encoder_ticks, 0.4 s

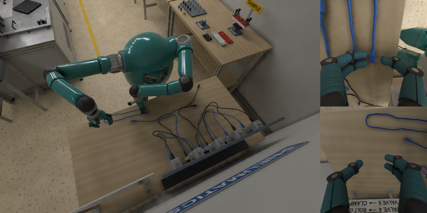R joints -16 104 46 116 108 -95 -58, 345 -421 176, 1 0 -100, 0 100 0, 50, tips 0 -34 146, 12 33 147, -12 33 147. L joints 113 2 -84 95 92 -86 107, 253 -152 15, 2 13 -99, -99 15 0, 26, tips 0 22 129, 12 -21 131, -12 -21 131. Torso joints 445. Base. Camera 750 -252 974, -42 20 -88, 40 92 2
1871,3233,2572,3366,3274,968,1386,50,0,-34,146,12,33,147,-12,33,147,3332,2072,1092,3131,3090,1066,3267,26,0,22,129,12,-21,131,-12,-21,131,445,0,0,2048

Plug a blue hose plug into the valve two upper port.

1871,3233,2572,3367,3274,968,1386,50,0,-34,146,12,33,147,-12,33,147,3326,2070,1086,3134,3084,1071,3272,26,0,23,130,12,-22,131,-12,-21,130,445,0,0,2048
